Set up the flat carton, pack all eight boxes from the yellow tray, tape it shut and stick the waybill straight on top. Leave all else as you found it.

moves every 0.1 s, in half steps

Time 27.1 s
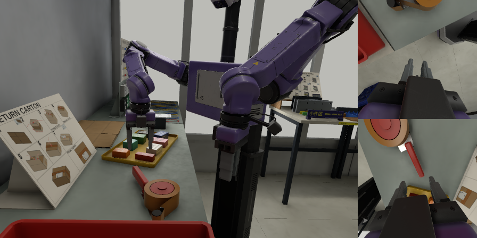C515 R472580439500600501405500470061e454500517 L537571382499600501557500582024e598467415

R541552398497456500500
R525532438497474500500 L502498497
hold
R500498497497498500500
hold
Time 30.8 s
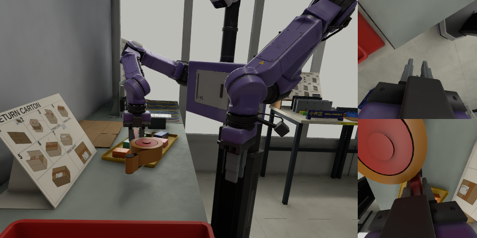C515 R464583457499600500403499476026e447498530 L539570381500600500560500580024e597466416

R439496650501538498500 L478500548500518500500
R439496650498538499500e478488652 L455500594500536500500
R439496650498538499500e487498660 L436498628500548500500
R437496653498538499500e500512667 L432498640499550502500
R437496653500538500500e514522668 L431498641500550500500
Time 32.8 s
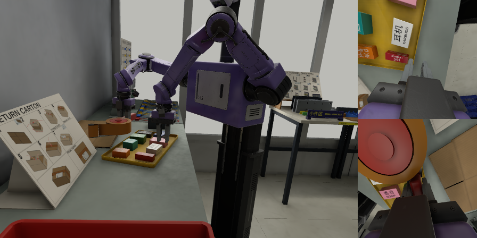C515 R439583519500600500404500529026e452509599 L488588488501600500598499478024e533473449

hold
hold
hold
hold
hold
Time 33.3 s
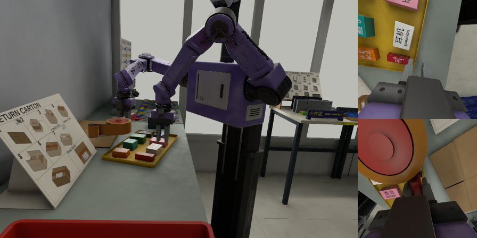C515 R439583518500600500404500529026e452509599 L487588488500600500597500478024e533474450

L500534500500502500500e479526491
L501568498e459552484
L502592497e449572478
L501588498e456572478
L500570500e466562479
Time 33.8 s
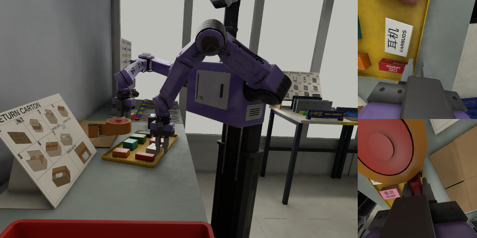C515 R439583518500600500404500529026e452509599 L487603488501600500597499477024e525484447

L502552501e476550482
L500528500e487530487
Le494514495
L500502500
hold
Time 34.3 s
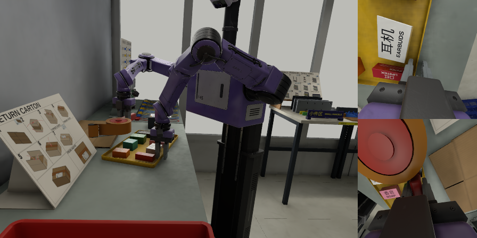C515 R439583518500600500404500529026e452509599 L487608488500600500597500477024e522491444

hold
L503500500500500500476
hold
hold
hold
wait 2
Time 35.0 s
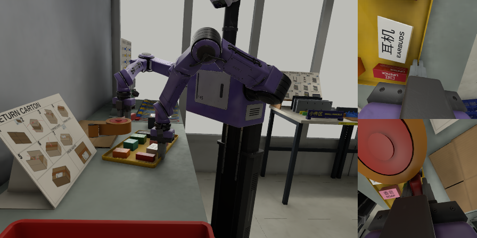C515 R439583519500600500404500529026e452509599 L487608488500600500597500477003e522491444

L500498480e504506475
L500498457500498500500e511510450
L499498423500494500500e520510429
L498498402500490500500e527502430
R502496497 L496498391500488500500e531494438
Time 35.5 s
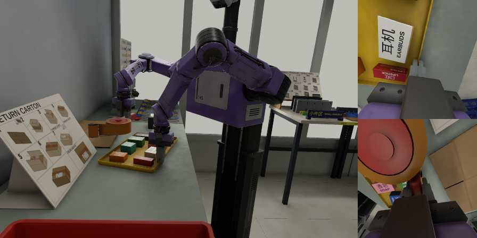C515 R439583519500600500404500529026e452509599 L487608475500600501598500479003e525492434

L498498392500488500500e533490445
L498498392498488499500e534494446
L496498391497488500500e537500443
L497498389497488500500e538504441
L497498389497488500500e539504447
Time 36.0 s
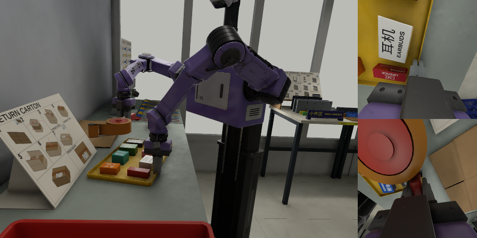C515 R439583518500600500404500529026e452509599 L486608451500600501599500485003e533492420

L497498389497488500500
L496498391497488500500
L495498389497488500500
L495498389497488500500
L496498388497488500500
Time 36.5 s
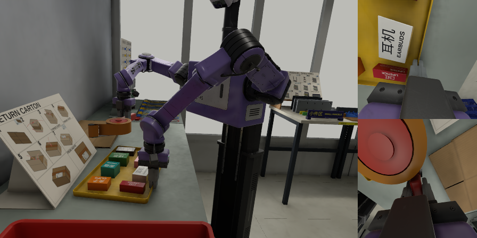C515 R439583518500600500404500529026e452509599 L485608427500600501600500492003e542495409

L496498391497488500500
L497498389497488500500
L496498391497488500500
L495498389497488500500e526526472
L495498389497488500500e521530476
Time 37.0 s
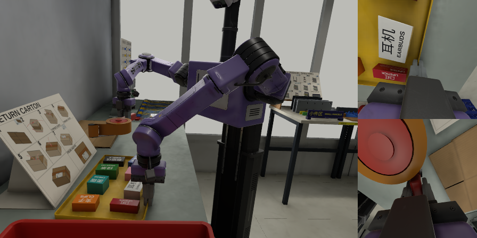C515 R439583518500600500404500529026e452509599 L484608403500600502600500499003e549500402

L495498389496488502500e516530479
L497498394496488502500e512528484
L497498409496490502500
L497498429496492499500
L497498458496494499500
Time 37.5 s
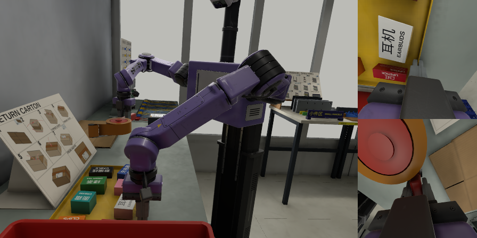C515 R439583518500600500404500529026e452509599 L483608383500600502600500505003e552507398

L498498480496496499510
hold
hold
L502500501
L502500501499500502511
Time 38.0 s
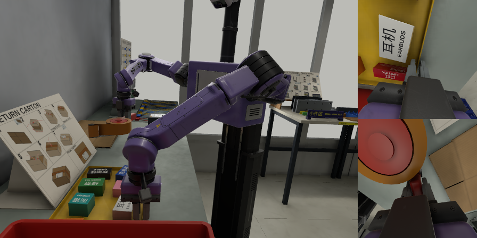C515 R439583519500600500404500529026e452509599 L483608381500600500600500506013e551508398

hold
L500490500
L500448500500498500500
L502402504500494500506
L509390515500480500500
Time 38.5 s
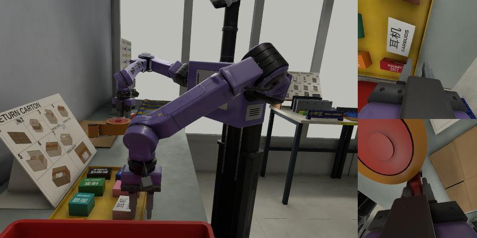C515 R439583518500600500404500529026e452509599 L483598382500600500600500508030e553503398

L517410531500462500508
L525444542501444498500e525442514
L528466552501432498508e519446518
L531478555501428498500
L531480557501426498508
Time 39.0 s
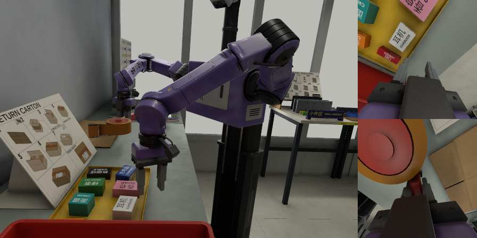C515 R439583518500600500404500529026e452509599 L488587391499600500587501550054e559489401

L531478557501426498500
L531478557501424498508
L530478556500424500500
L531480555500426500508
L530480556500426500500
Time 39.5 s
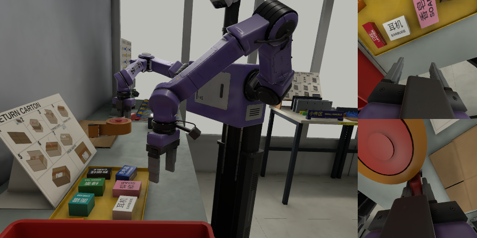C515 R439583518500600500404500529026e452509599 L494583403499600500550501586070e560476410

L531480557501426498508e503452548
L530480556501426498500
L530478556501426498508
L531480555500426500500
L530478556500426500508
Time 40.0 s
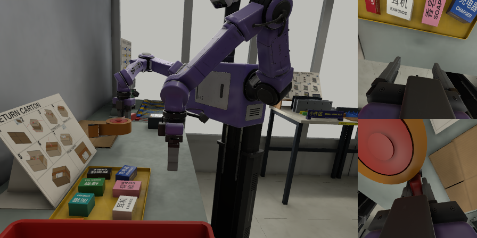C515 R439583518500600500404500529026e452509599 L501578416500600499490501599094e560465423

L530480556502426501500
L528480552503430500500
L522486537503452500500
hold
hold
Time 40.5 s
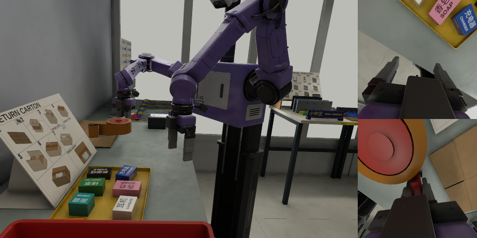C515 R439583519500600500404500529026e452509599 L506575425500600500453500588094e562459435

L501502498500500500500
hold
hold
B500500501
B500500507
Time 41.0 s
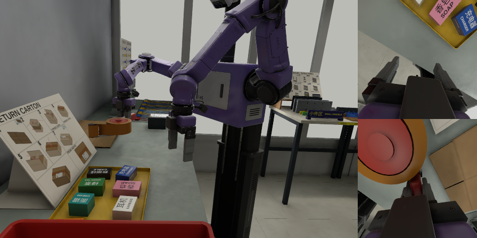C515 R439583518500600500404500529026e452509599 L506575424500600500453500588094e562459435

B500500520
B500500536
R501496496 B500500551
R502496494 L504500498 B500500562
L504500498 B500500572
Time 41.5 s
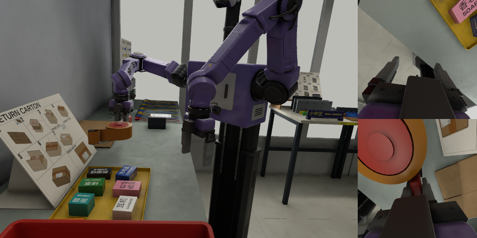C515 R440583503500600500401500517026e443509584 L518575418500600500442500582094e573459436

B500500578
B500500581
R502496499 B500500580
B500500577
B501500571
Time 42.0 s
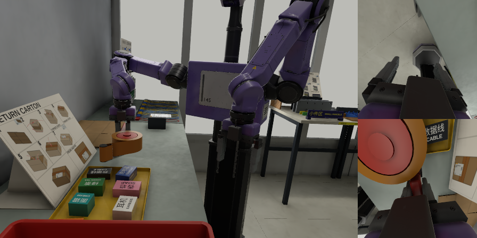C515 R451583468500600501401500487026e430508550 L550575410500600500421500561094e595459442

R503498501496500500500 B501500562
R501498502 B500500549
B500500535
L499498503 B500500519
R499496503 B497500507
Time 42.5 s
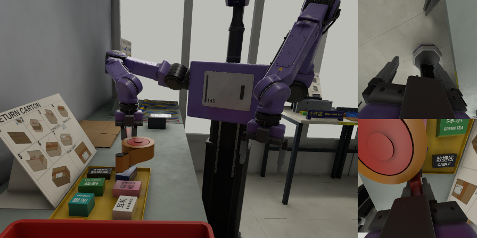C515 R459583454500600500403500474026e427509529 L565575409500600500414500550094e607459448

B488500500
R499496503 L499498503 B475500499
B461500498
B448500498
B439500498
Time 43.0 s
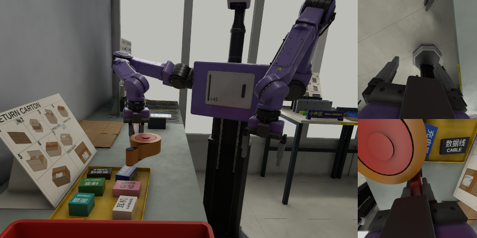C515 R463583466500600500403500474026e431509542 L569576422500600500413500550094e612459461

B433500498
B432500499
B433500499
B437500500
B445500500
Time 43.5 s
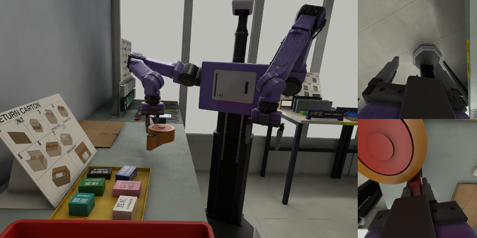C515 R474583498500600499403500474026e442509573 L581575453500600500413500550094e623459492

B455500500
B468500500
B482500500
B495500497
B501500490
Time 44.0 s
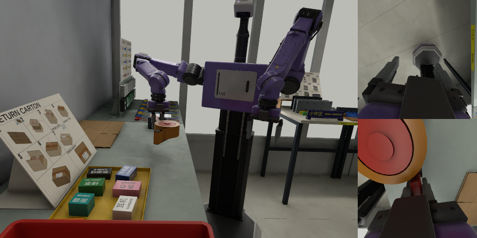C515 R479582512500600499403500475026e447509587 L585575467500600500414500551094e627458505

B501500479
R500498500499502498500 L498500501 B500500466
R500496506 B500500453
B500500442
R499498503 L498500501 B500500434
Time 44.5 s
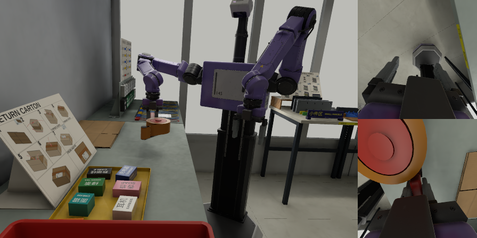C515 R470583527500600500401500490026e450509604 L568575467500600500422500563094e618459500

B500500426
B500500420
R501496502 L501500502500502500500 B500500416
L500498503 B500500414
B500500414
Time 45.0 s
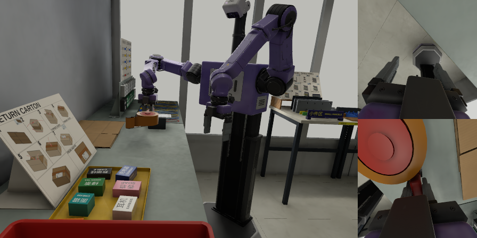C515 R461583557500600500401500515026e462510639 L541575474500600500441500581094e595459493

B500500415
B500500419
L503500500 B499500424
B499500432
B500500440
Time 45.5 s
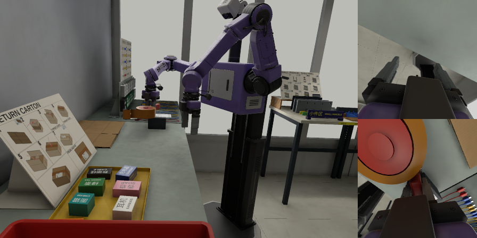C515 R461583593500600500410500543026e483510669 L513575491500600500467500594094e572459492

B500500450
R500496496 L502500496 B500500461
B500500474
R500496496 L504500497500498500500 B500500486
L503500497
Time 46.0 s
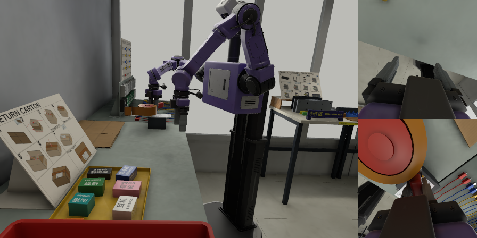C515 R463583605500600500415500552026e495509680 L505575498500600500476500597094e562459494

hold
hold
R501496498
hold
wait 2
Le505510463
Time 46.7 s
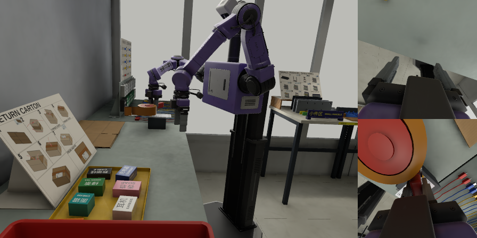C515 R463583605500600500415500552026e495509680 L505575498500600500476500597094e562459494

R500498500 L502500501e513522427
Le517536398
Le518546396
Le518556396
L500500500500500500500e515566397
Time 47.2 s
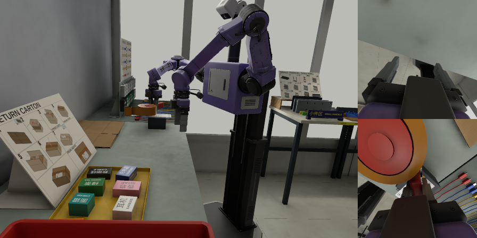C515 R463583605500600500415500552026e495509680 L505575498500600500476500597094e566466475

Le516578400
Le514586405
R500496500497504501500 L493502501499500502500e507588420
R489496506497524501500 L448502518499502513500e472562464
R478496514497546501500 L395506539496504524500e432534511
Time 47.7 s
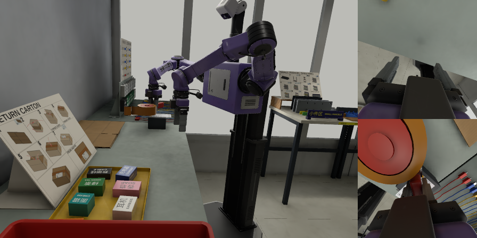C515 R463583605500600500415500553026e496510681 L505575498499600500476500597094e567483457

R467498520498562499500 L355506556494508532500e405512546
R463500523498566499500 L341506563493508534500e402510559
R462498522498566499500 L340504565495508537500e405514565
R465496519499566502500 L342506561496508540500e411520568
R468494518499566502500 L344510560496508540500e414528571
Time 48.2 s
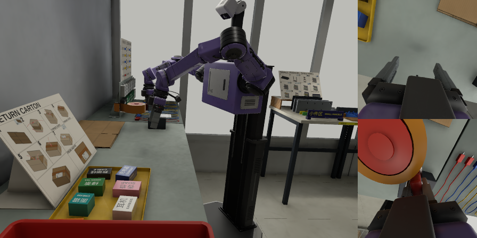C515 R455583610501600500453501588026e496509681 L470577511474597496481499598094e546487469

R468496518499566502500 L347518559495510537500e417540575
R464498521497566501500 L349530560495510537500e419552578
R465498519497564501500 L351540559495508537500e424562582
R476496514499544502500 L356552558495508537500e429576587
L358558557495508537500e433592593
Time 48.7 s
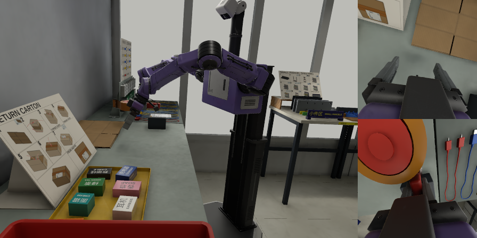C515 R448583614501600499501501600026e496508680 L437584523450587494487499599094e528499486

L360564558495510535500e444610596
L369560553496508533500e454624598
R500498500500500504500 L408542540496506524500e475594576
Le491548540
L488500508499502508500
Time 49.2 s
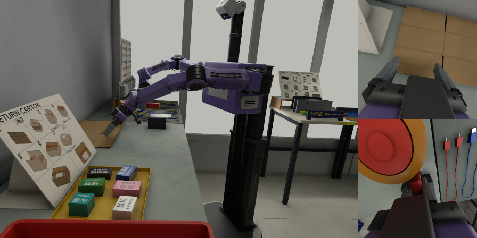C515 R447583615500600500502500600026e496508680 L413596532435576494491500600094e520521503

hold
hold
hold
hold
L501498503
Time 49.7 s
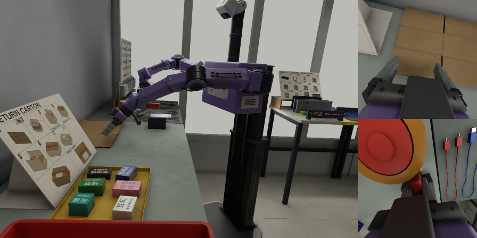C515 R447583614500600500502500600026e496508680 L413596533433574494491500600094e520521503

L501496503
hold
hold
hold
L502532501
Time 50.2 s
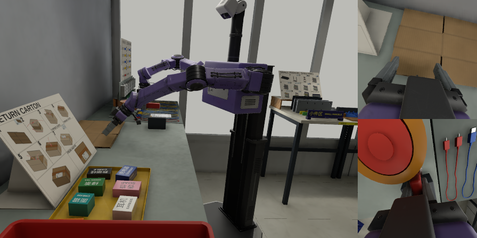C515 R448583614500600500502500600026e496508680 L413595533433574494491500600094e520521504

R501496498 L502560501500502500500
L502572501
L500554500
L500530500
hold
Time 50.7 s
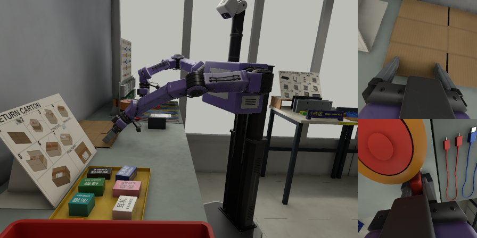C515 R448582614500600500502500600026e496508680 L413605533432574495492499600093e519528507

hold
hold
hold
L503512499499500497500
L506510501503500497500
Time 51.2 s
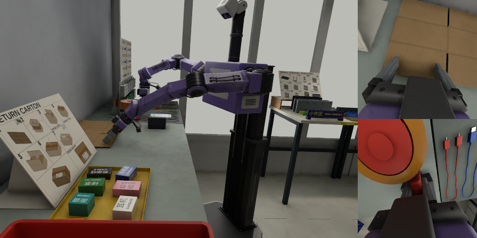C515 R448583614500600500502500600026e496508680 L413605533432574496492498600093e519528507

L515510505503498497500
L533510510501496494500
L554510517500492489500e500468485
L569510522502490486500e502464481
L577510523503490484500
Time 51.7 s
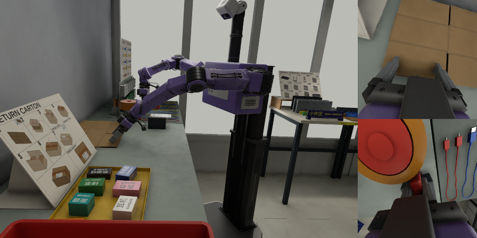C515 R448583614500600500502500600026e496508680 L421605536436577494487496599094e519522504

L580510527504490482500
L583512526504490480500
L583512526504488480500
L583510526504488480500e503474493
L578510526504490482500
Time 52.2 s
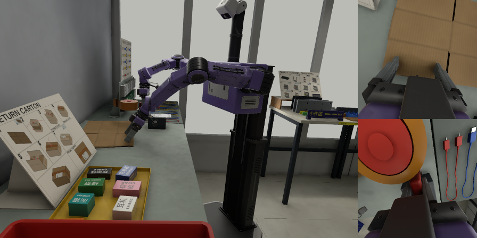C515 R448583614500600500502500600026e496508680 L438606541446584491477496597094e520513502

L557510519504494486500
hold
hold
hold
L518510513501496494500
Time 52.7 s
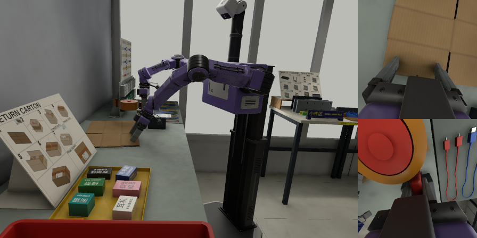C515 R448583614500600500502500600026e496508680 L443606543449586491476496597094e521511501

L532510525502490490500
L551510538504486486500
L560510542505484485500e498494519
L571512538505482485500e501490513
L578512526507480484500
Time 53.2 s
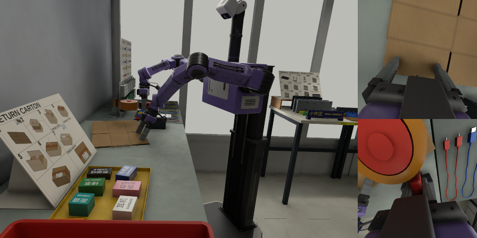C515 R448583614500600500502500600026e496508680 L452606549457590488465496594094e521508505

L580512503506480485500
L577510479506482487500
L569510458505484489500e512476464
L560510444504488491500e515478452
L552510433502490495500e516480448
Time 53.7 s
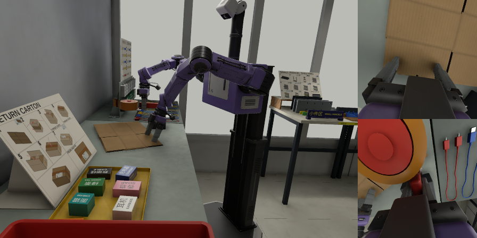C515 R448583615500600500502500600026e496508680 L468606544466593486453496588093e523502500

L547510429502492496500
L542510425
L540510424
L537510422e524486445
L534510423501502498500e528490442
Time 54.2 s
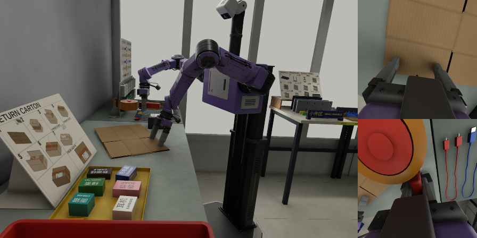C515 R448583615500600500502500600026e496508680 L476606529467593486451496587093e528496490

L530510422500504500500e529494440
L528510423500506500500e531492444
L525510428498506499500e529494449
L522510435500506500500
L521510444500506500500
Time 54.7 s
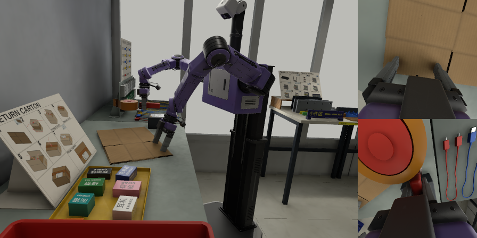C515 R448583615500600500502500600026e496508680 L481606515466593487455496589093e535494478

L517510451500504500500
L514510464
L507504479500502500500
L502476490
L502446496e527466492
